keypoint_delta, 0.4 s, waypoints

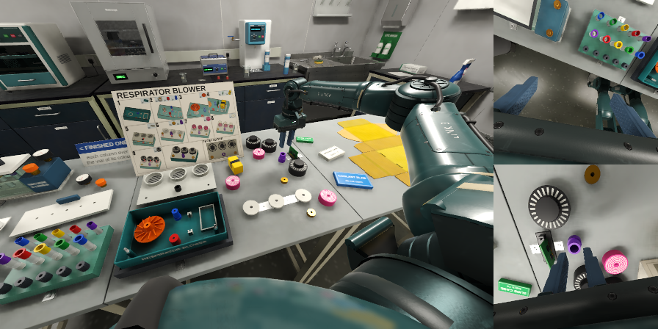R 156 374 555, 0 100 0, -93 0 -37, 24. L -531 210 41, 0 100 0, 90 0 43, 110. Base. Head -26 41. Camera 475, 0 66 75, 100 0 0

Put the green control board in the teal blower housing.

R552521540500500502501500501 L500500500 E500500
